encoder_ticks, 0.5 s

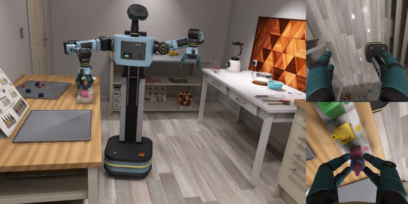R joints 80 60 -79 99 84 -92 -38, 490 -290 956, 2 -1 -100, 22 97 -1, 27, tips 18 -22 131, 19 22 131, -19 22 131, -19 -22 131. L joints 1 108 15 105 112 -100 110, 388 419 1123, 0 0 -100, 0 -100 0, 112, tips 19 66 131, 19 -66 131, -19 -66 131, -19 66 131. Torso joints 702. Base. Camera 2204 143 1482, -94 2 -33, 0 100 7
2954,2726,1145,3179,3003,1000,1616,27,18,-22,131,19,22,131,-19,22,131,-19,-22,131,2055,3280,2220,3246,3324,915,3295,112,19,66,131,19,-66,131,-19,-66,131,-19,66,131,702,0,0,2048

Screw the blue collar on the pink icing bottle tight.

2966,2732,1133,3173,3022,1012,774,27,19,-22,131,19,22,131,-19,22,131,-19,-22,131,2055,3280,2220,3246,3323,915,3295,112,19,66,131,19,-66,131,-19,-66,131,-19,66,131,702,0,0,2048
